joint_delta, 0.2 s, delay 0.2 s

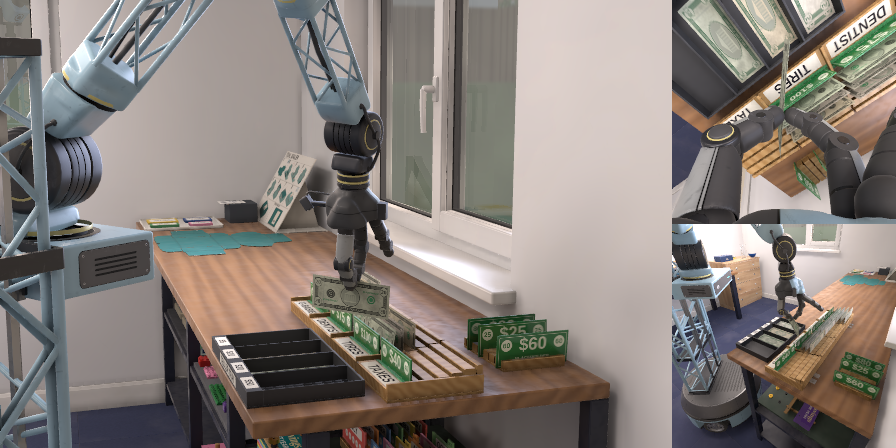R joints 71 37 48 124 -37 31 -13, 549 -247 177, 13 10 -99, 95 26 15, 0, tips 0 -12 175, 30 125 157, 0 11 177, -30 125 157. Torso joints 517. Base. Camera -819 -1223 539, 79 59 -15, 60 -80 0

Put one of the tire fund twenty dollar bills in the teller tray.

R651541620578469530239500t500500499i500500501m500498499 T501 B500500500
